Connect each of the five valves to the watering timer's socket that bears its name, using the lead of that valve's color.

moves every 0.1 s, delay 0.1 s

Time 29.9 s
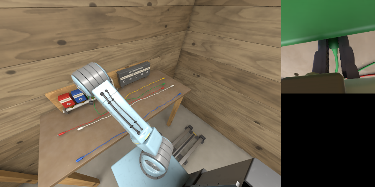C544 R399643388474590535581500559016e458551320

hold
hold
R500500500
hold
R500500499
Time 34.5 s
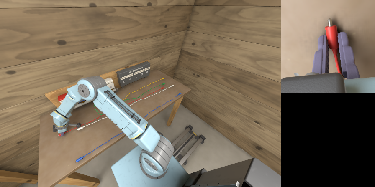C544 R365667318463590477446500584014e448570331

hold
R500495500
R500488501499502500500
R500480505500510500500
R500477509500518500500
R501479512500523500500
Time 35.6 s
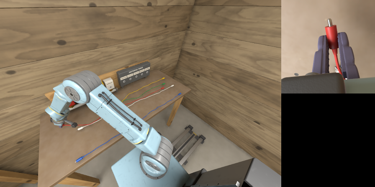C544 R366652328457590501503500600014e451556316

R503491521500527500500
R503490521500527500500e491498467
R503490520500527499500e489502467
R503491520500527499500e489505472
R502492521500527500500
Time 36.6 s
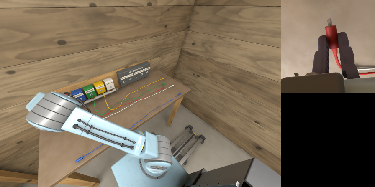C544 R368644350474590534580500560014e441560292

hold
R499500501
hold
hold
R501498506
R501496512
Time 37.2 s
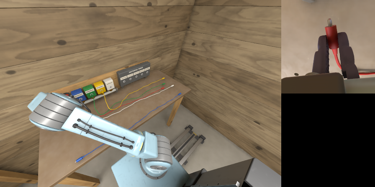C544 R367645353475590534581500559014e439562293

R500495516
R498496516500500499500
R497498513
R496499510
R495499508
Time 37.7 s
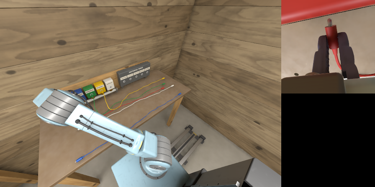C544 R366643360475591534581500559014e439564299

R494500507
R494501508
R494501508
R495501506
hold
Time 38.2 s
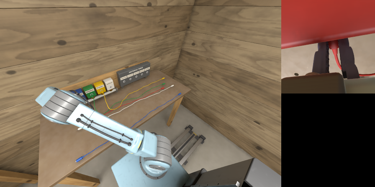C544 R364643363476591534581499559014e437566302

hold
R498501502
R500501499
R501500498
hold
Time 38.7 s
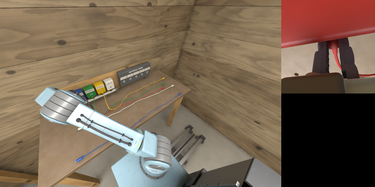C544 R364643363475591535581500559014e438566301

hold
R500500499499500500513
R499500499
R499500499500500500500
hold
hold
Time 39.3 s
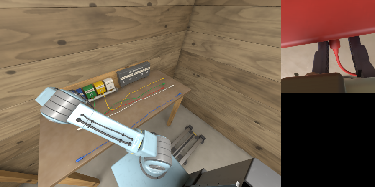C544 R364643362475591534581500559027e438565301

hold
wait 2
R502495497500499500500
R505489493500496500500
R510485488500489500500
R514485486500482500500
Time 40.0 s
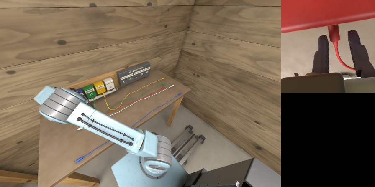C544 R366639360473591533577500563027e440563300

R519489485500477500500
R522495483500474500500
R524501484500472500500
R525505485500472500500
R526508486500472500500
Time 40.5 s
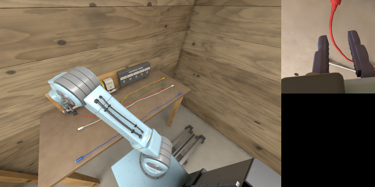C544 R377636352461590518541499591027e455548307

R525508486500472501500
R525509486499471501500
R526508487499472500500
R526508487500472500500
R526509486500472500500
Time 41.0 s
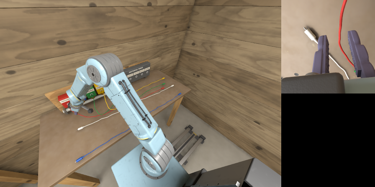C544 R391641344457590496489500599027e471543324

R526510486499473500500
R524512487499475500500
R522517488500480500500
R517521489500486500500
R509519492
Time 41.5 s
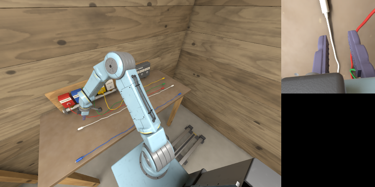C544 R404648336463590477447499585027e482546337

R503514497
R500507498
R500502500500500500500
hold
hold
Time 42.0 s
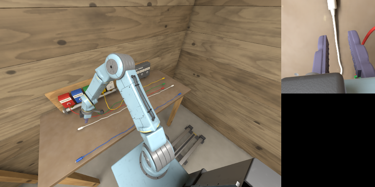C544 R405653335464590476444500583027e481549341

R495503497
R490508493500501500500
R483516488500502500500
R479522485500503500500
R482524487
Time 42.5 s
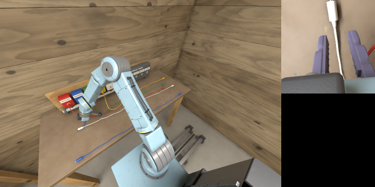C544 R400658331463590476445500584027e476551340

R489521492500501500500
R494516496
R496512497
R499506499
hold
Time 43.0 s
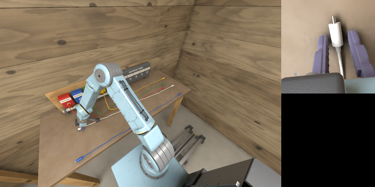C544 R395667328463590477447500585027e467558340

R500501500500500500473
hold
hold
hold
hold
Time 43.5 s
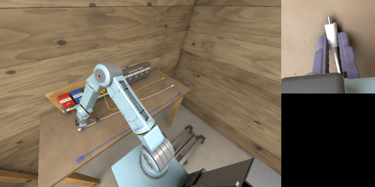C544 R395667328463590477447500585014e467559340

hold
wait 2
R500494501
R501484502
R503469505500502500500
R505458509500506500500
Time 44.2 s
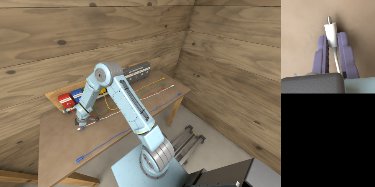C544 R395664328463590477447500585014e468556339

R509452515500514500500e524466475
R513452522500522500500
R518459531500527500500
R522469538500528499500
R526482543499528499500
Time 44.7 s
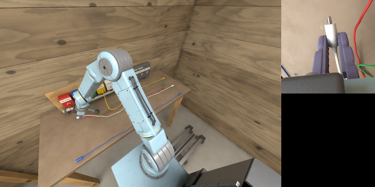C544 R401640338457590490475499597014e481540327

R528493545500528500500
R529499548500528500500
R529500548500528500500
R530501547501528499500
R530501547501528499500
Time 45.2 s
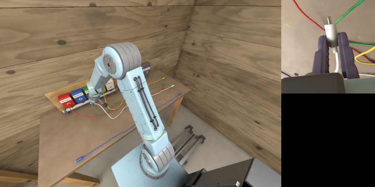C544 R416635363458590512528501596014e487535322

R530501547500529500500
R531503548500528500500
R530510546500525499500
R527516544500522499500
R517519539501514500500
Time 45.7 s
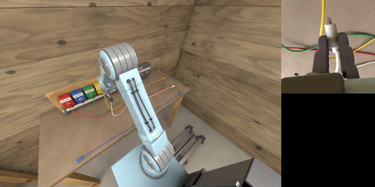C544 R433637389470590531572500569014e484537324

R506518531501506500500
R499513521
R495507512
R497502505
hold
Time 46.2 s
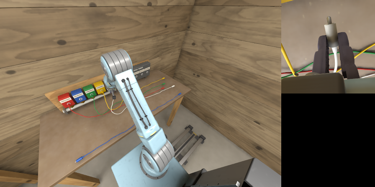C544 R436645403475590535581500559014e480544333

hold
hold
hold
hold
hold
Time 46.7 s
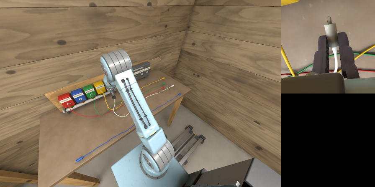C544 R436645404475590535581500559014e479544333

hold
hold
R500499501
R500497506
R501495512
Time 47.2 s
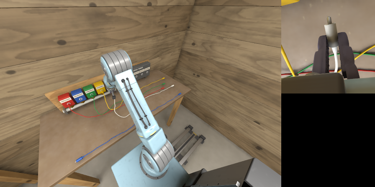C544 R436645404474590535581500559014e479544333

R500495515
R498495516
R497497512
R496499509
R495500507
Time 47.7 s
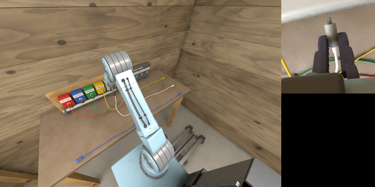C544 R436643411475590535581500559014e479546336

R494500507
R493500509
R492500510
R493501510
hold
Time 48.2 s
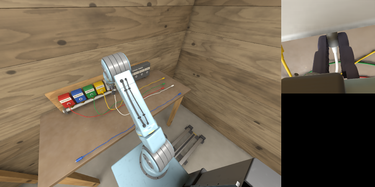C544 R434642413475591534581500559014e477549338

R495500507
hold
R495500506
R498500503
R500500500
R501500499
hold
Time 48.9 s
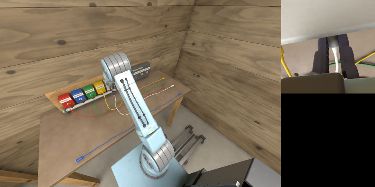C544 R434642413475591534581500559014e478548337

hold
R499500499500500500513
R498499499
hold
R500500500
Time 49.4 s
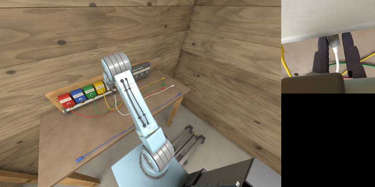C544 R434642413475590535581500559025e478548337

hold
hold
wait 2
R502494496
R504488491500499500500
R505482479500496500500
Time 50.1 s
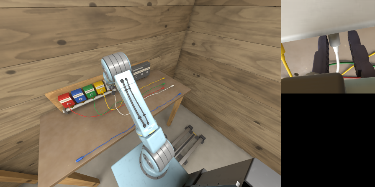C544 R434642412475590535581500559027e478547336

R505481468500492500500
R501487454500485500500
R498497443500478500500
R495504437500475500500
R494506437500474500500
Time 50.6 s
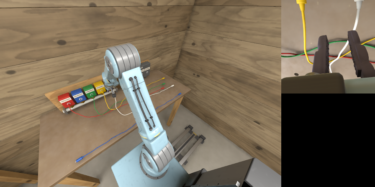C544 R435635392467590529566500575027e488536327

R493507438499474500500
R494507437499473500500
R494507436500473500500
R494506437500474501500
R494507437499474501500
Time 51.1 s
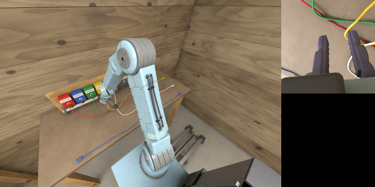C544 R432638358458590510522499597027e499531323

R495507437499474500500
R495507436499473500500
R495507438499474500500
R496507437499474500500
R495507436500474500500
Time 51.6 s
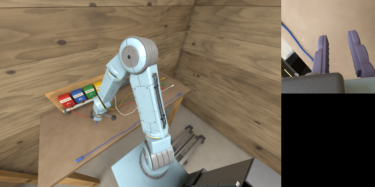C544 R429642324458590489474500597027e500531323

R496507439500479500500
R496509444499485500500
R495514455499491500500
R495518468
R496517482
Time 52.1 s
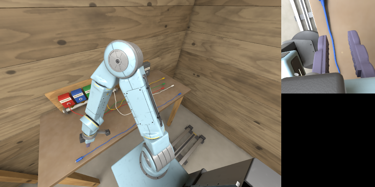C544 R427647293464590475443500582027e488533320

R498513493
R499507499
hold
hold
hold
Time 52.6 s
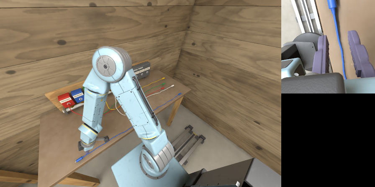C544 R426653288464590475443500582027e481536320

R494503496
R488508492
R482516487500499500500
R478522484500498500500
R480524486
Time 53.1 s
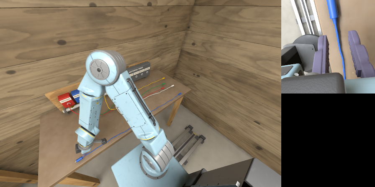C544 R421656285464590474442500582027e474539319

R487523491e472519501
R494517496e482515504
R497512498e489511503
R499506499e494505501
R500502499e498502500
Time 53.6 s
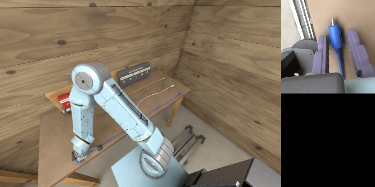C544 R414667280465590474441500581027e461548319

R500502499500500500490e499502500
R500502499500500500490e499502500
R500502499500500500474e498502501
Re498502501
hold
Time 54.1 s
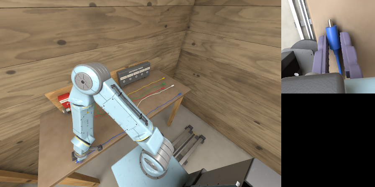C544 R414667280464590474441500581016e460548319

hold
hold
hold
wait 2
R500495500
R498486503
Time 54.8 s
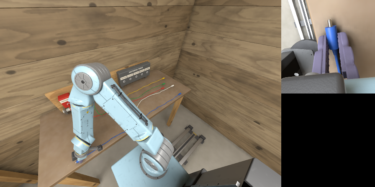C544 R414667280464590474441500581014e460548319

R495475513500503500500
R491470526500508500500
R487476537500517500500
R484485544500524500500
R483491545500527500500
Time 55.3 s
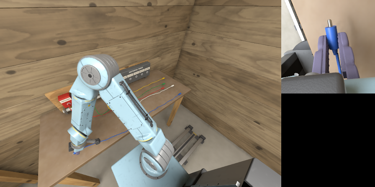C544 R411655291461590479453500588014e470540316

R484492545500528500500
R484492545501529500500
R484492545501529500500
R485492544500528500500
R485493544500527500500
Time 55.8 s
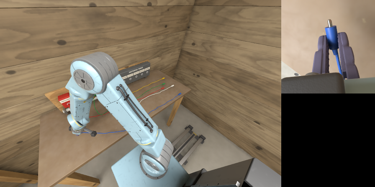C544 R402651315456590501504500600014e470537308

R485493544501528499500
R486493543501528499500
R486492543501528500500
R486492546500529500500
R484493545500527500500
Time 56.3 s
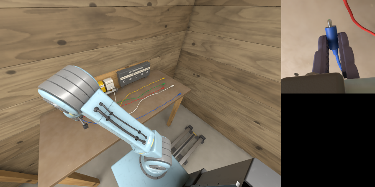C544 R394647339463590523554500584014e458542293

R484493545501524500500
R485497541501516500500
R485500535500508500500
R488502525500503500500
R492502514
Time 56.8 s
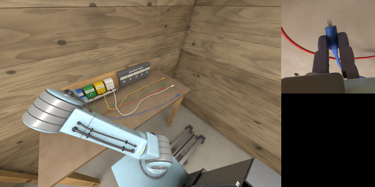C544 R386644362474590535580500560014e443556291

R496502506
hold
hold
hold
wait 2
R501497506
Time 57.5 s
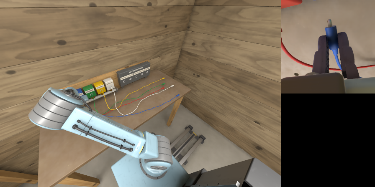C544 R384645366474590535580500559014e442559293

R501495512
R501495516
R499496516
R496497513
R495499509
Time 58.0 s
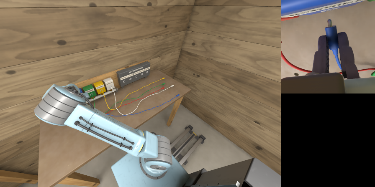C544 R384643372474590535580500559014e442559297

R495500507
R495500507
R494500508
R493500508
R495500506
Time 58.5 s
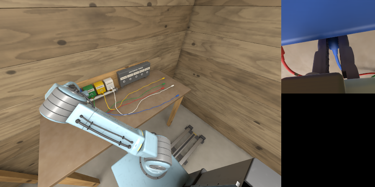C544 R381643376475590534581500559014e440562301

hold
hold
R498500502
R500500499
R501500498
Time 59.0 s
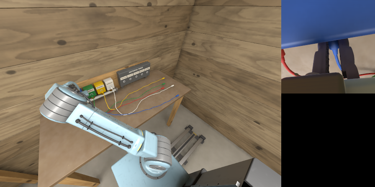C544 R382643376475590535581500559014e440562300

hold
hold
R500499499500500500513
R499499499
hold
R499500499
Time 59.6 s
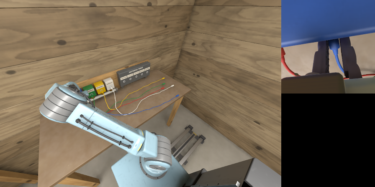C544 R381642375474590535580500559020e441561300

hold
hold
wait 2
R502496498
R504490494500501500500
R509481487500504500500
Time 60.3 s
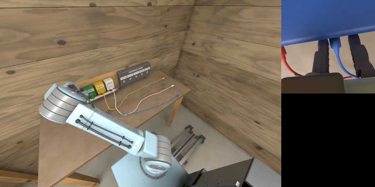C544 R382642375474590535580500559027e441561300

R513475483500508500500
R516475480500516500500
R517478480500522500500
R516483480500522500500e496503461
R516486483500519500500e497504467
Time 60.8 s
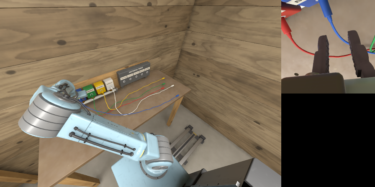C544 R389630366482590540592501540027e444555285

R513490486500514499500e500502476
R509493490500508499500
R504497495
hold
hold
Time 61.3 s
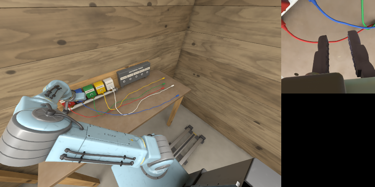C544 R394625359491590543598500520027e444555274

hold
hold
B500494500
B500482500
B500468500
B500456500
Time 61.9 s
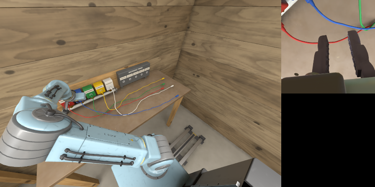C544 R394625359492590543598500520027e444555274

R501500501 B500448499
B500442499
B500439500
B500442500
B500446500
